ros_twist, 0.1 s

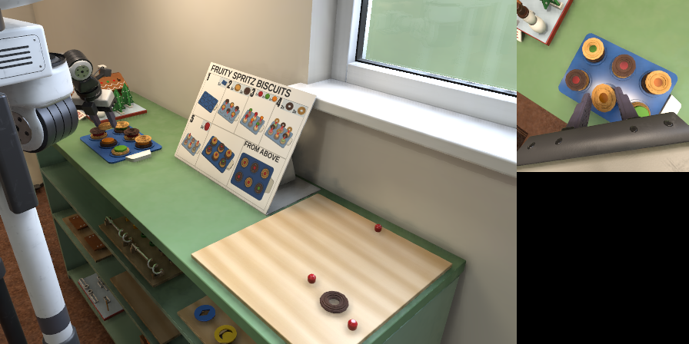R 579 364 82, 37 23 -90, 51 -86 -1, 43. Camera -80 -787 560, 69 56 -46, 64 -77 0

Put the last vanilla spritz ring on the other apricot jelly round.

twist: {linear: {x: -0.005, y: -0.001, z: -0.051}, angular: {x: 0.00, y: 0.00, z: 0.00}}
gripper: {position: 0.041}
